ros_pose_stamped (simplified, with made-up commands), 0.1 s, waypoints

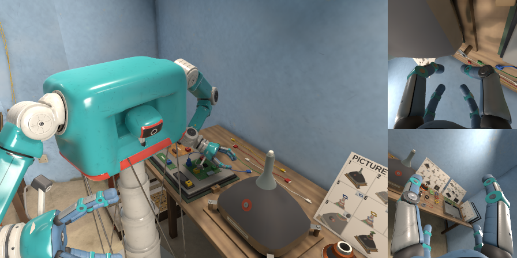R 439 -319 454, 53 84 -7, 85 -53 1, 126, tips 0 -73 123, 72 0 123, 0 72 123, -72 0 123. L 225 350 135, 83 35 -44, -41 -16 -90, 44, tips 0 29 123, 28 0 123, 0 -29 123, -29 0 123. Base. Camera 742 -454 801, -59 65 -47, 74 67 0
right_pose: {position: {x: 0.4386, y: -0.3189, z: 0.4545}, orientation: {x: -0.639, y: -0.356, z: -0.598, w: 0.328}}
right_gripper: {position: 0.1261}
right_thumb: {thumb_x: 0.0000, thumb_y: -0.0726, thumb_z: 0.1232}
right_index: {index_x: 0.0724, index_y: 0.0000, index_z: 0.1233}
right_middle: {middle_x: 0.0000, middle_y: 0.0724, middle_z: 0.1233}
right_ring: {ring_x: -0.0724, ring_y: 0.0000, ring_z: 0.1233}
left_pose: {position: {x: 0.2255, y: 0.3505, z: 0.1353}, orientation: {x: -0.704, y: 0.473, z: -0.288, w: 0.445}}
left_gripper: {position: 0.0440}
left_thumb: {thumb_x: 0.0000, thumb_y: 0.0288, thumb_z: 0.1229}
left_index: {index_x: 0.0281, index_y: 0.0000, index_z: 0.1229}
left_middle: {middle_x: 0.0000, middle_y: -0.0286, middle_z: 0.1232}
left_ring: {ring_x: -0.0291, ring_y: 0.0000, ring_z: 0.1231}
base: {forward: 0.0000, left: 0.0000, turn_left: 0.000}

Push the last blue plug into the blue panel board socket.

right_pose: {position: {x: 0.4387, y: -0.3190, z: 0.4535}, orientation: {x: -0.639, y: -0.356, z: -0.598, w: 0.328}}
left_pose: {position: {x: 0.2337, y: 0.3804, z: 0.1225}, orientation: {x: -0.777, y: 0.384, z: -0.259, w: 0.427}}
left_gripper: {position: 0.0435}
left_thumb: {thumb_x: 0.0000, thumb_y: 0.0281, thumb_z: 0.1231}
left_index: {index_x: 0.0285, index_y: 0.0000, index_z: 0.1230}
left_middle: {middle_x: 0.0000, middle_y: -0.0279, middle_z: 0.1233}
left_ring: {ring_x: -0.0292, ring_y: 0.0000, ring_z: 0.1232}
base: {forward: 0.0004, left: 0.0000, turn_left: 0.001}
